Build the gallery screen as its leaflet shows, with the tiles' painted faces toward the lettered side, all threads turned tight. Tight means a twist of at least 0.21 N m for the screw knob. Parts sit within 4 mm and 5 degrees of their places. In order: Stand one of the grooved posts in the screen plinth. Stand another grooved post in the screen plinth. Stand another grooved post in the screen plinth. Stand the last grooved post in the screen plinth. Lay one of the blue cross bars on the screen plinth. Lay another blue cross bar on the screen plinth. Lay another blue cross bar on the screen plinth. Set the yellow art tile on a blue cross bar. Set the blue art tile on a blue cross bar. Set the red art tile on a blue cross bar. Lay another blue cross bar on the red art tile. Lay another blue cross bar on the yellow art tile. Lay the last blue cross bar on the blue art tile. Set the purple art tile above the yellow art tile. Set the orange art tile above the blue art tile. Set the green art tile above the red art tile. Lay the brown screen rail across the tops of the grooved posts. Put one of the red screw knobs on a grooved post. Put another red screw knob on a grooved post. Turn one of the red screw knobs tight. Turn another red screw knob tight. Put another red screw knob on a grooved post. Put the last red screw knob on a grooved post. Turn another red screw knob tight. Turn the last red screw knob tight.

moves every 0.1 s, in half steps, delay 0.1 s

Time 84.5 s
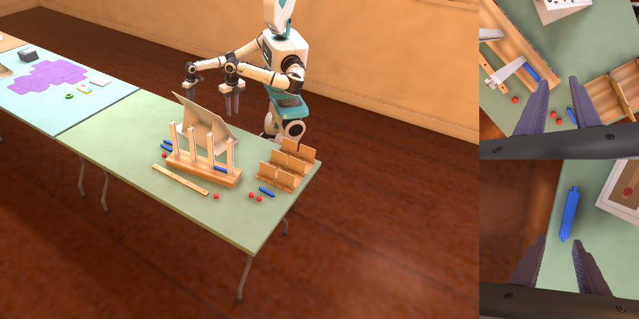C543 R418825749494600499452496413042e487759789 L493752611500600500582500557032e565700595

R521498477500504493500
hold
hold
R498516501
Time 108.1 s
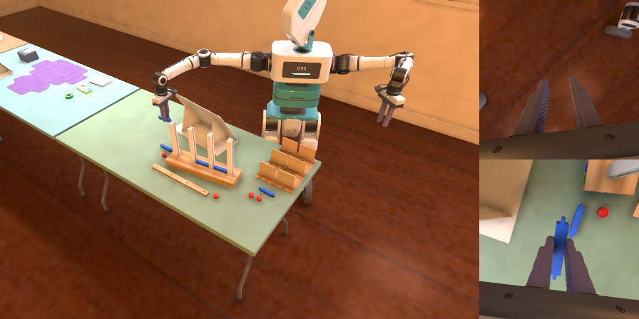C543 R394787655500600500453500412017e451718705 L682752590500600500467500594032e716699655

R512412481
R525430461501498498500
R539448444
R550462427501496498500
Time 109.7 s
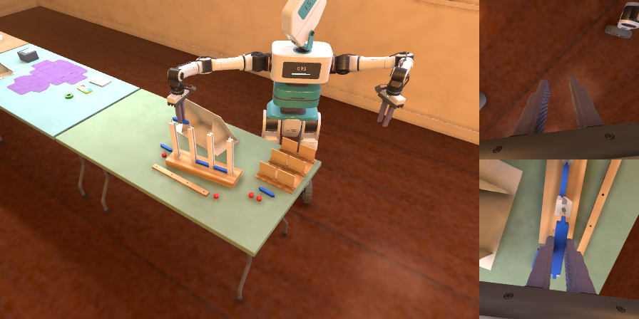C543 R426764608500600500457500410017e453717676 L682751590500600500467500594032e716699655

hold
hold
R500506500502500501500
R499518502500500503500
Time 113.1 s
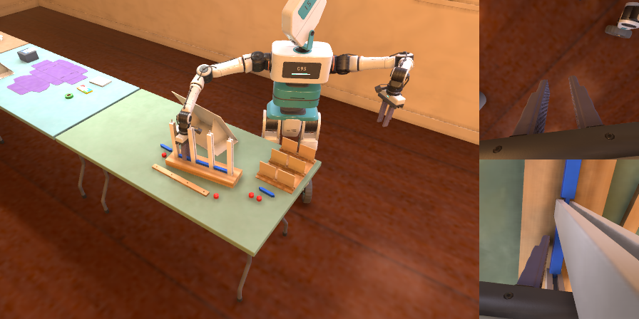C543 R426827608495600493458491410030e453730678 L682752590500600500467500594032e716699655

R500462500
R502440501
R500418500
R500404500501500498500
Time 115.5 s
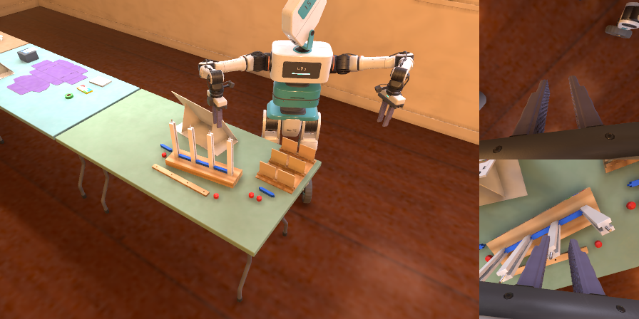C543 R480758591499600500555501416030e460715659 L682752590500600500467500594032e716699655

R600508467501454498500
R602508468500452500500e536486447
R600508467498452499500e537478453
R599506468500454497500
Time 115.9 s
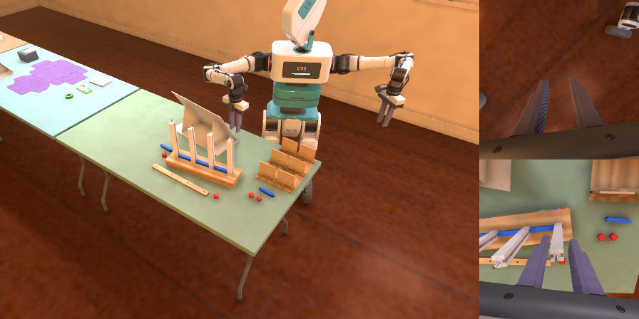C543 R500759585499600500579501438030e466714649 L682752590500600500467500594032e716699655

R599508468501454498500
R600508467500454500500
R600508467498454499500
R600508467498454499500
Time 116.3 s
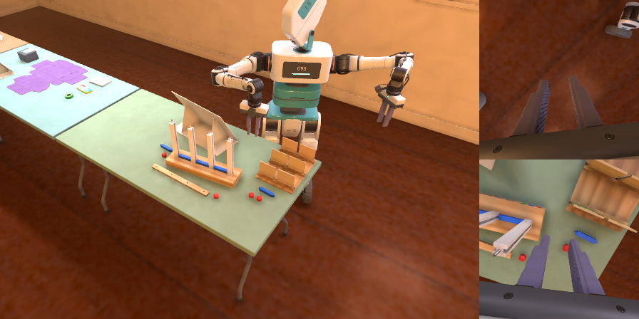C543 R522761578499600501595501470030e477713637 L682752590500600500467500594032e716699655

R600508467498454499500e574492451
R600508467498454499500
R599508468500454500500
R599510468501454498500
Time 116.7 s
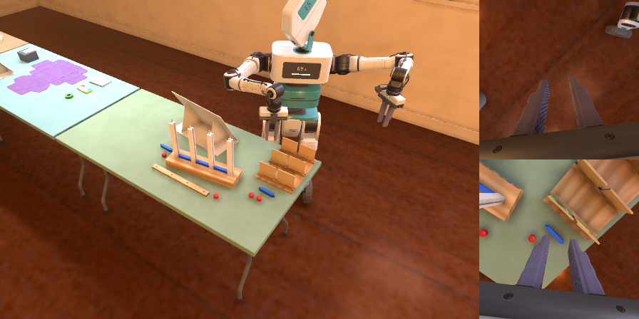C543 R544763571499600501600501505030e494712626 L682752590500600500467500594032e716700655

R586520471498454499500
R569538478498454499500
R545560485498452499500
R525582491498452499500e510536497
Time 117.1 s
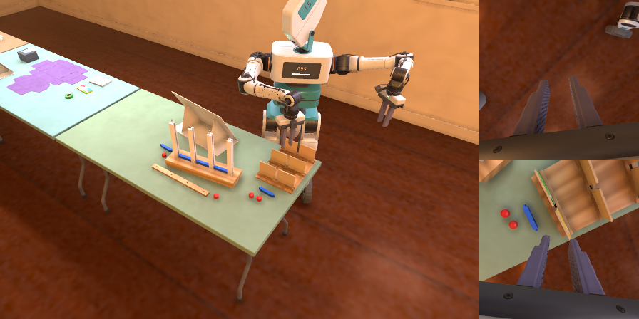C543 R562769565500600501592500540030e511714620 L682751590500600500467500594032e716700655

R508596496498454499500e498542499
R502602497498454499500
R500600500498456499500
R500588500498460499500
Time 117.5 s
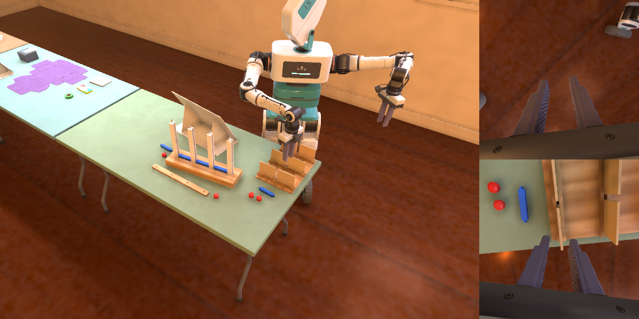C543 R564791564500600501572499570030e513723619 L682752590500600500467500594032e716699655

R500568500500470500500
R500544500500480500500
R500522500498490499500
R497508500
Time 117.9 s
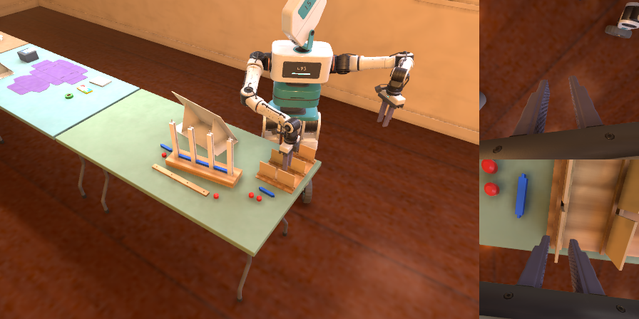C543 R564804564500600501556499583030e514731620 L682752590500600500467500594032e716699655

R500502500500500500500
hold
hold
R500514500499500502500
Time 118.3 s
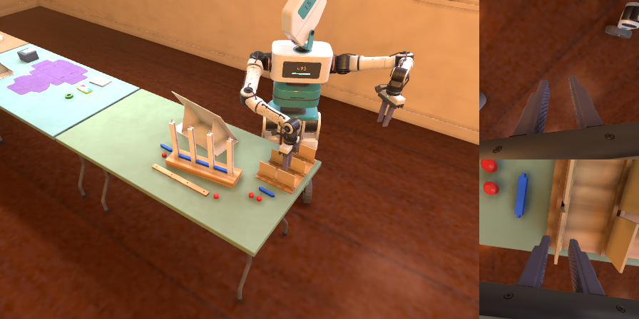C543 R564804564500600501555499583030e514732620 L682752590500600500467500594032e716699655

R500530503
R502546504
R500554503
R500546500
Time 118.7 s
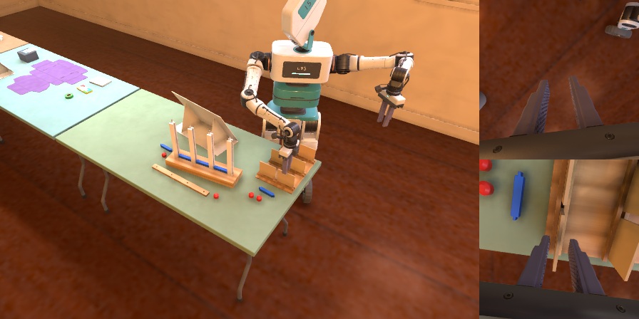C543 R564812565500600500555500583030e515735621 L682752590500600500467500594032e716699655

R500532500
R500516500497500500500
hold
hold
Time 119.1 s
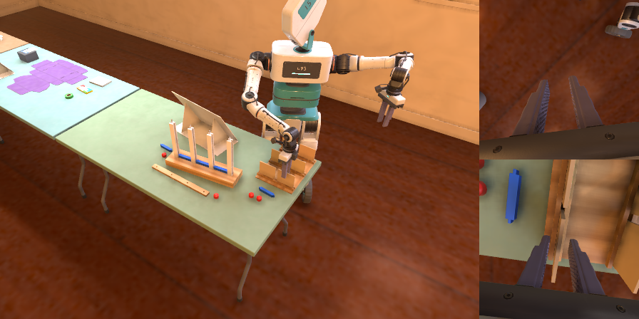C543 R564818565500600499555501583030e516739621 L682752590500600500467500594032e716699655

hold
R501500498500500500470
hold
hold
hold
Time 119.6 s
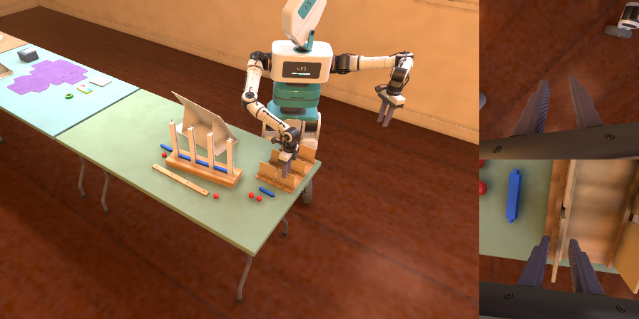C543 R564818565500600499555501583030e516739621 L682752590500600500467500594032e716699655

hold
hold
hold
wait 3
R500490500
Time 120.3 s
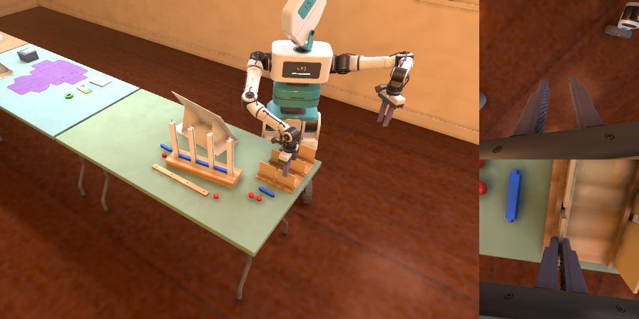C543 R564818565500600499555501583005e516739621 L682752590500600500467500594032e716699655

R500478500
R500456500
R499436502
R500416500
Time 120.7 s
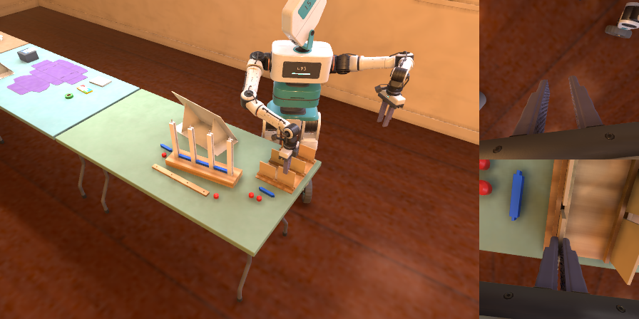C543 R564811565500600499555501583005e515736621 L682752590500600500467500594032e716699655

R500406500502498501500e496450492
R500398500e498444493
R499398502e498450496
R496400502501498498500e497450498
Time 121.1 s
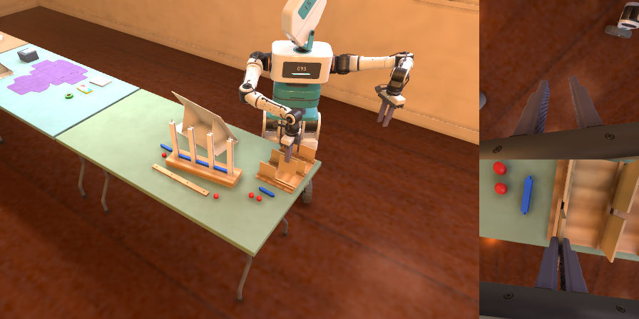C543 R564787565499600499555501584005e512724620 L682752590500600500467500594032e716699655

R490404503501496498500
R473416509
R453430514500498500500
R431446520500498500500
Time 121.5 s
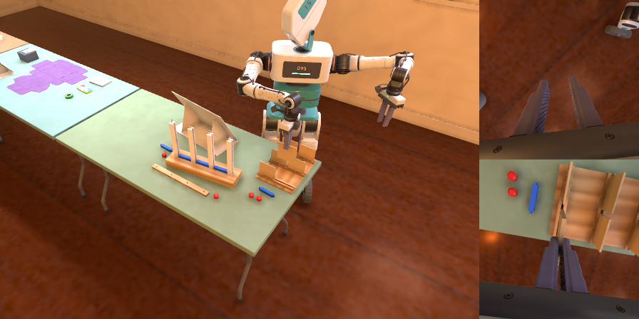C543 R560770566500600499553501585005e510716620 L682752590500600500467500594032e716699655

R415460524502498501500
R408466527502498501500e427484531
R406466525e427480537
R405464527502498501500e431472542
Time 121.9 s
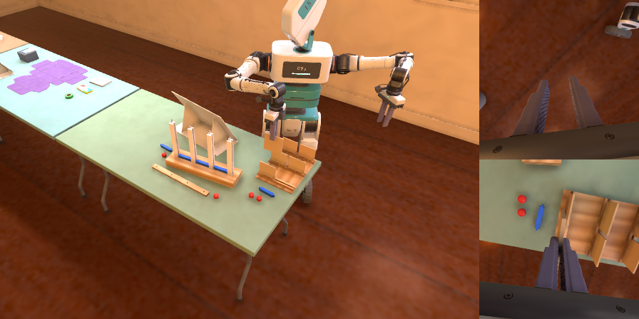C543 R541761571500600499552501586005e495712626 L682752590500600500467500594032e716699655

R406464528503496500500e437472545
R406466528e440476547
R405466527500498500500e444472552
R405466527
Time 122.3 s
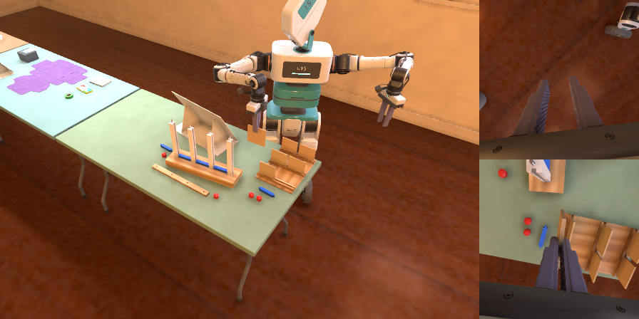C543 R520753578500600500550500587005e480707636 L682751590500600500467500594032e716699655

R405466527502498501500e457482548
R406464525502496501500e463478547
R406464525e467482545
R406466528e470482548
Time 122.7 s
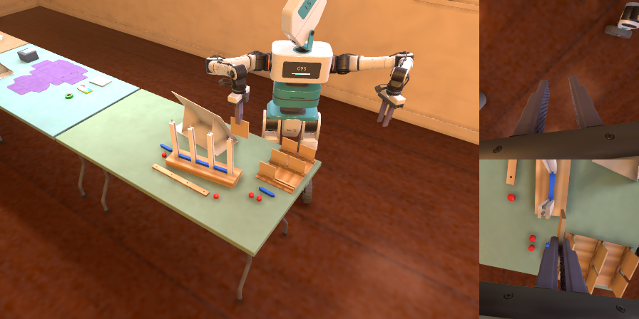C543 R499745583500600500548500588005e470702647 L682752590500600500467500594032e716699655

R405466527499498502500e474484543
R405464527e478484541
R405464527502498501500e484482536
R406466525502498501500e489484530
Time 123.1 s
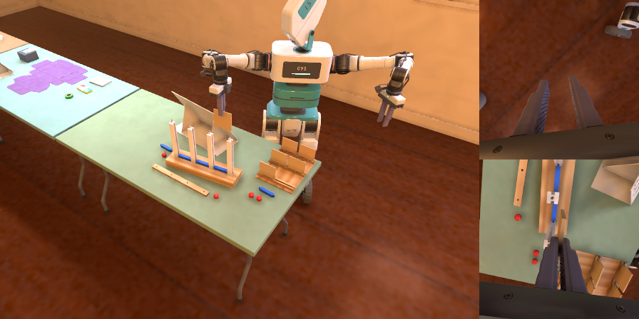C543 R478737589500600499547500588005e464699657 L682751590500600500467500594032e716699655

R408468527502498501500e493482525
R412474525500496503500e494486523
R419484522e494494518
R438512517500498500500
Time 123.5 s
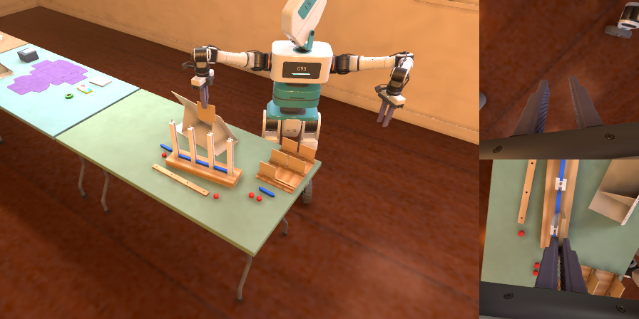C543 R458731595500600500545500590005e462695663 L682752590500600500467500594032e716699655

R457540512500498500500
R478562505
R493568502
R500552500500498500500
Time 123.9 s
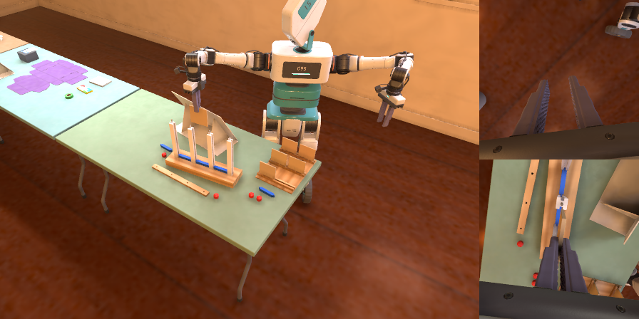C543 R450741597500600500544500590005e459699667 L682751590500600500467500594032e716699655

R501532498
R501514498
R502504501
R502500501
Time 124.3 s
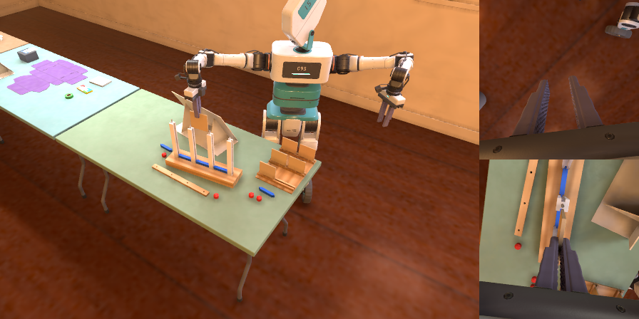C543 R450747597500600500543500590005e457703669 L682752590500600500467500594032e716699655

hold
hold
R501506498
R501516498500500497500
R500532500
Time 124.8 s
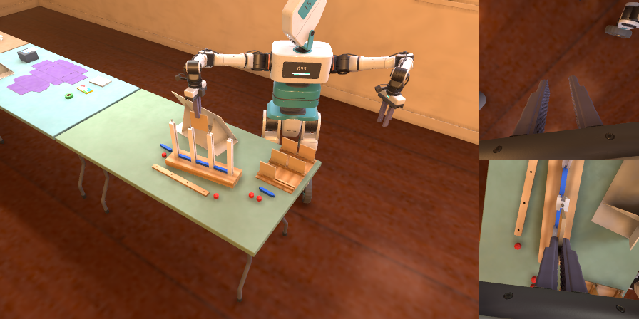C543 R450748597500600500543500590005e457703669 L682752590500600500467500594032e716699655

R498546499
R498566499e493516512
R501582498
R500590500
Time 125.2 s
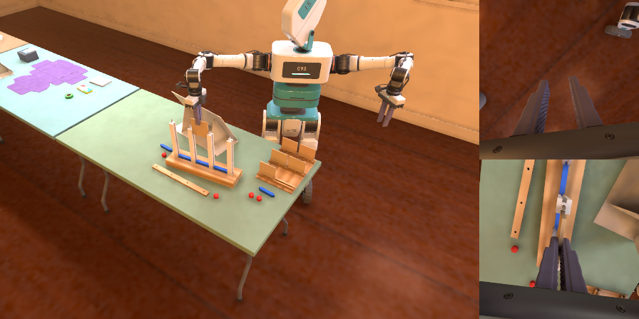C543 R450763597501600500543499590005e455708671 L682752590500600500467500594032e716699655

R500592500
R500590500
R500590500
R500590500
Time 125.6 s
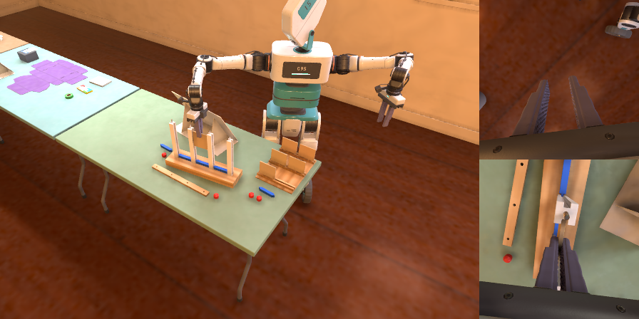C543 R450781597501600500543499590005e454712672 L682752590500600500467500594032e716699655

R500590500e501514496
R500582500
R500568500
R500546500
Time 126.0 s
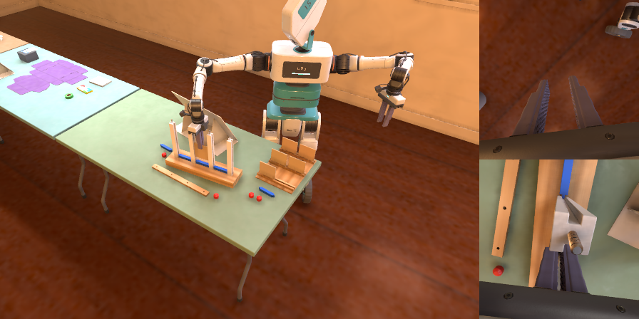C543 R450800597501600500543499590005e454716671 L682751590500600500467500594032e716699655

R500524500
R500510500
R500502500
hold
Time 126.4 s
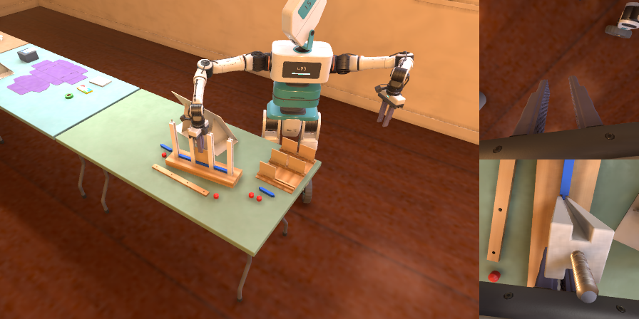C543 R450805597501600500543499590005e455718670 L682752590500600500467500594032e716699655

hold
R500500500500500500525
hold
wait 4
R500494500
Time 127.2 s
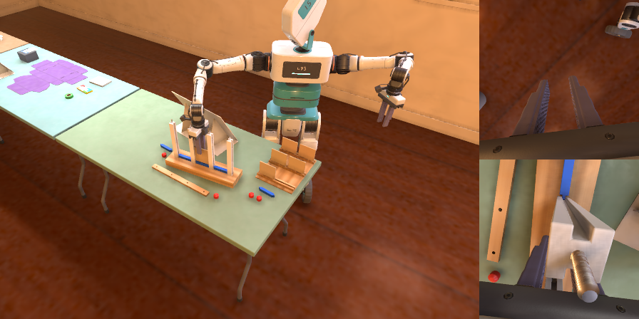C543 R450805597501600500543499590030e455718670 L682752590500600500467500594032e716699655

R500482500
R500460500
R500438500
R500416500
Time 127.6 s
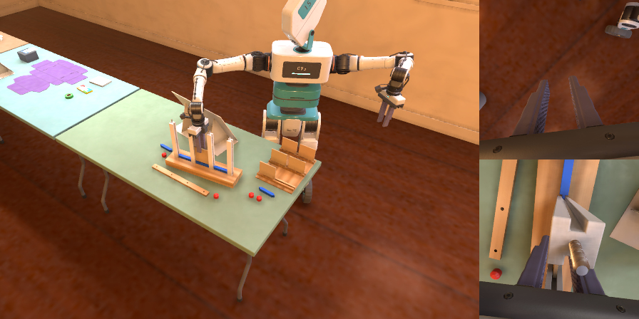C543 R450799597501600500543500590030e454716671 L682752590500600500467500594032e716699655

R500402500
R500394500e502470504
R500392500e504466501
R502392501
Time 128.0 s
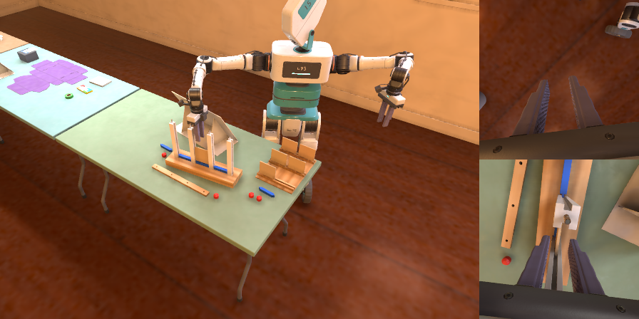C543 R450780597501600499543500590030e454712673 L682752590500600500467500594032e716699655

R502394501
R512410501
R530436504502502501500
R551468507
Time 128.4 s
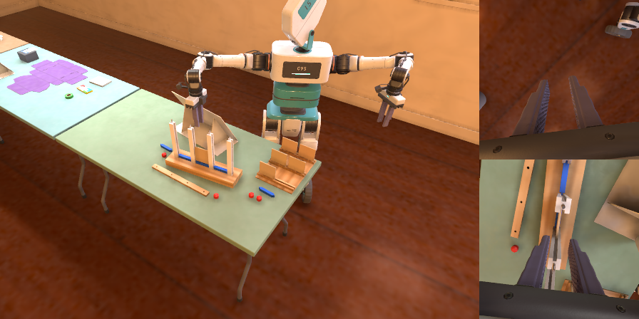C543 R451757597501600500543500590030e455706671 L682752590500600500467500594032e716699655

R574498510500502500500
R590522512500504500500e496502512
R597534516
R602536516501502498500
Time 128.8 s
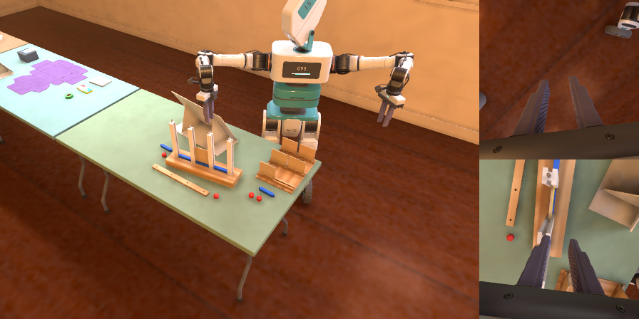C543 R466755599500600500545500589030e455706672 L682751590500600500467500594032e716699655

R603540515500502497500
R603540512500502497500
R603538515501504498500e511496473
R603538515e514490470
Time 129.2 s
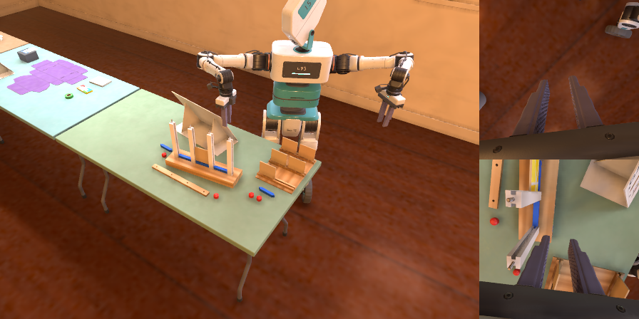C543 R489763603500600500546500589030e456707670 L682752590500600500467500594032e716699655

R603538515500502497500e518494461
R601538514500502497500e522494456
R601538514e527494450
R601536514500504500500e536492442
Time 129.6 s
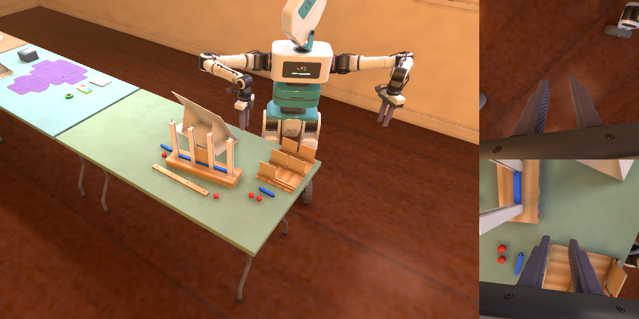C543 R514773606500600500549500587030e462704658 L682752590500600500467500594032e716699655

R603536515
R601538514
R601538514500502497500
R600536515500504497500e564498436
